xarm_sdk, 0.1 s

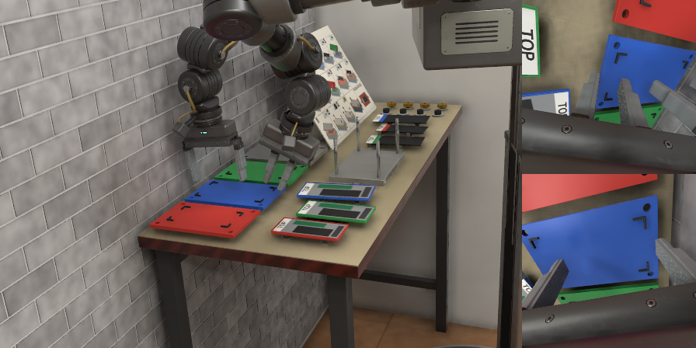R 566 13 62, -8 2 -100, 96 -26 -8, 110. L 433 55 62, 40 -11 -91, 88 -24 42, 25. Base. Camera 216 1365 569, 17 -92 -35, -98 -15 -9
right.set_servo_cartesian([565.9, 12.6, 62.3, -175.2, 0.3, 74.6])
right.set_gripper_position(850)
left.set_servo_cartesian([432.7, 54.7, 62.4, 155.4, -0.2, 74.7])
left.set_gripper_position(191)
base.move(0.0, 0.0, 0.0)

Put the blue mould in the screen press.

right.set_servo_cartesian([566.3, 13.7, 56.8, -175.5, 0.0, 74.6])
left.set_servo_cartesian([433.6, 55.3, 56.4, 155.2, -0.1, 74.7])
